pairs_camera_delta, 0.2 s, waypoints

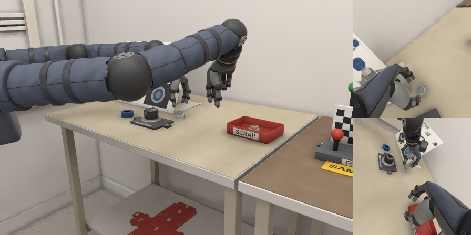R 115 -51 923, 3 95 30, -13 -30 95, 34, tips 15 22 124, 24 71 125, 6 71 125, -10 40 66, -22 39 60. L 11 -60 1162, 2 95 30, -62 25 -75, 46, tips 15 -16 124, 24 -77 125, 6 -77 125, -10 -40 66, -21 -39 60. Base. Camera 1209, -3 -95 -30

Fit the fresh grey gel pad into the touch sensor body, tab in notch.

R: position x=+0 y=+0 z=+0 rotation rx=+0.0 ry=+0.0 rz=+0.2 grip=+1 thumb thumb_x=+0 thumb_y=+1 thumb_z=+0 index index_x=+0 index_y=+0 index_z=+0 ring ring_x=+0 ring_y=+0 ring_z=+0 little little_x=+0 little_y=+0 little_z=+0 | L: position x=+2 y=+1 z=+1 rotation rx=+0.0 ry=+0.1 rz=-0.3 grip=+1 thumb thumb_x=+0 thumb_y=+0 thumb_z=+0 index index_x=+0 index_y=+0 index_z=+0 middle middle_x=+0 middle_y=+0 middle_z=+0 ring ring_x=+0 ring_y=+0 ring_z=+0 little little_x=+0 little_y=+0 little_z=+0 | base forward=+0 left=+0 turn_left=+0.0
